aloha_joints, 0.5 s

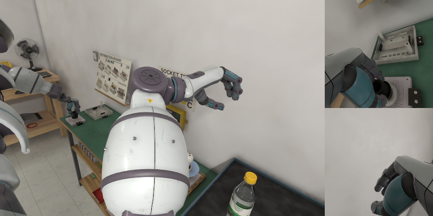R joints 60 76 -15 137 21 -78 65, 649 -429 563, 71 -25 -65, 61 -23 76, 25, tips 22 35 153, 30 80 155, 6 81 155. L joints 82 103 -95 114 37 -42 81, 453 700 73, -1 1 -100, -78 -63 0, 30, tips 21 -32 153, 34 -82 155, 9 -82 154. Torso joints 497. Base. Camera 190 -689 772, 57 69 -45, 78 -62 4
[1.432, 1.805, -1.657, 1.984, 0.652, -0.738, 1.410, 0.25, 0.021, -0.032, 0.153, 0.034, -0.082, 0.155, 0.009, -0.082, 0.154, 1.045, 1.335, -0.270, 2.383, 0.358, -1.363, 1.126, 0.21, 0.022, 0.035, 0.153, 0.030, 0.080, 0.155, 0.006, 0.081, 0.155, 0.497, 0.000, 0.000, 0.000]

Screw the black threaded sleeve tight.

[1.196, 1.838, -1.501, 1.870, 1.163, -0.285, 0.521, 0.12, 0.023, -0.051, 0.148, 0.032, -0.071, 0.152, 0.009, -0.075, 0.151, 1.039, 1.336, -0.271, 2.382, 0.355, -1.361, 1.129, 0.21, 0.022, 0.035, 0.153, 0.030, 0.081, 0.155, 0.006, 0.080, 0.155, 0.498, 0.000, 0.000, 0.000]
